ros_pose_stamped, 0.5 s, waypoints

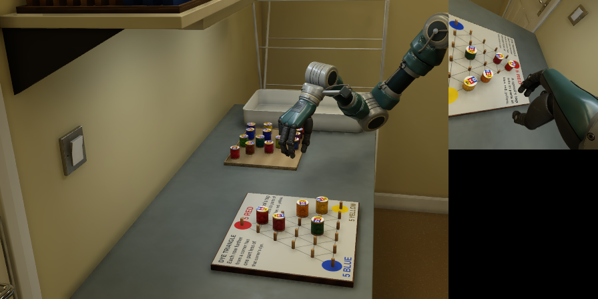R 498 -355 154, 5 0 -100, 100 -6 5, 38, tips 15 20 124, 24 73 125, 6 73 125, -10 41 64, -22 40 58. Base. Camera 1589 512 708, -64 -68 -37, -72 69 -4
pose: {position: {x: 0.4976, y: -0.3552, z: 0.1535}, orientation: {x: 0.728, y: 0.685, z: 0.021, w: 0.018}}
gripper: {position: 0.0383}
thumb: {thumb_x: 0.0148, thumb_y: 0.0202, thumb_z: 0.1240}
index: {index_x: 0.0239, index_y: 0.0734, index_z: 0.1253}
middle: {middle_x: 0.0060, middle_y: 0.0735, middle_z: 0.1248}
ring: {ring_x: -0.0099, ring_y: 0.0414, ring_z: 0.0640}
little: {little_x: -0.0218, little_y: 0.0400, little_z: 0.0579}
base: {forward: 0.0000, left: 0.0000, turn_left: 0.000}

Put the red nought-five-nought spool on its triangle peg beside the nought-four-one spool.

pose: {position: {x: 0.4547, y: -0.5047, z: 0.1755}, orientation: {x: 0.812, y: 0.583, z: 0.012, w: 0.022}}
thumb: {thumb_x: 0.0149, thumb_y: 0.0200, thumb_z: 0.1241}
index: {index_x: 0.0238, index_y: 0.0727, index_z: 0.1253}
ring: {ring_x: -0.0099, ring_y: 0.0402, ring_z: 0.0652}
little: {little_x: -0.0209, little_y: 0.0389, little_z: 0.0597}
base: {forward: 0.0001, left: 0.0001, turn_left: 0.000}
